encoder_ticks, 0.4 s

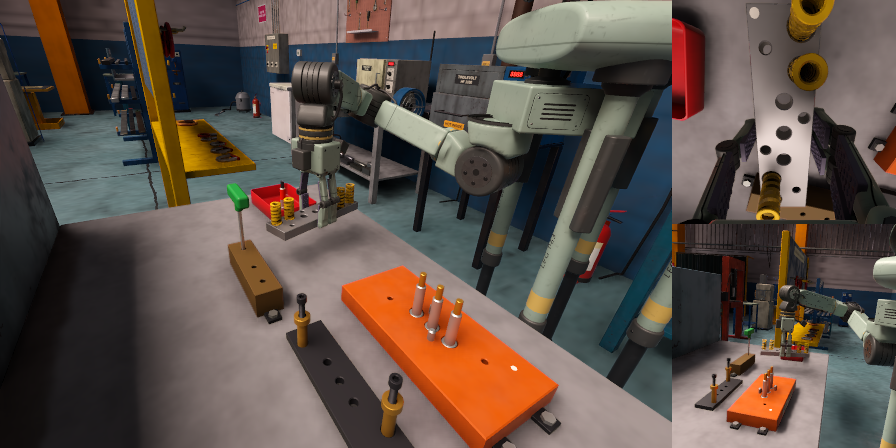R joints 44 103 -71 120 -69 99 -153, 595 128 80, 0 1 -100, -80 60 0, 56. Torso joints 601. Base. Camera 497 738 364, 8 -89 -45, -99 -10 3
2543,3221,1245,3408,1265,3180,307,56,601,0,0,2048

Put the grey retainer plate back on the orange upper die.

2520,3267,1258,3409,1311,3164,480,46,602,0,0,2048
